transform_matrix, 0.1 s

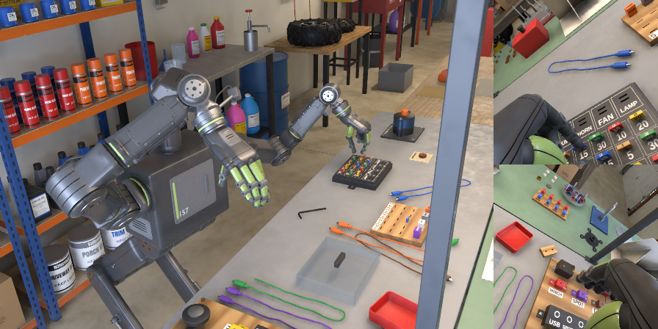R 419 -142 1185, 0 0 -100, 100 0 0, 96, tips 15 -12 123, 21 106 124, 4 106 125, -13 107 122, -28 104 102. L 269 627 949, 3 1 -100, -96 -27 -3, 5, tips 15 -33 124, 15 -61 126, 7 -43 71, -10 -41 64, -21 -39 59. Base. Camera 1031 -796 1676, -61 67 -44, 76 65 -5
right matrix: 0.001 1.000 0.000 0.419 1.000 -0.001 -0.002 -0.142 -0.002 0.000 -1.000 1.185; gripper: 0.096; thumb: 0.015 -0.012 0.123; index: 0.021 0.106 0.124; middle: 0.004 0.106 0.125; ring: -0.013 0.107 0.122; little: -0.028 0.104 0.102
left matrix: 0.266 -0.964 0.029 0.269 -0.964 -0.265 0.010 0.627 -0.002 -0.030 -1.000 0.949; gripper: 0.005; thumb: 0.015 -0.033 0.124; index: 0.015 -0.061 0.126; middle: 0.007 -0.043 0.071; ring: -0.010 -0.041 0.064; little: -0.021 -0.039 0.059
base: 0.000 0.000 0.000

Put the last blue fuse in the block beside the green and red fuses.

right matrix: 0.001 1.000 -0.001 0.420 1.000 -0.001 -0.002 -0.142 -0.002 -0.001 -1.000 1.185
left matrix: 0.257 -0.966 0.036 0.311 -0.966 -0.257 0.015 0.595 -0.006 -0.038 -0.999 0.958; gripper: 0.004; thumb: 0.015 -0.032 0.124; index: 0.015 -0.062 0.125; middle: 0.007 -0.043 0.072; ring: -0.010 -0.041 0.065; little: -0.021 -0.039 0.060
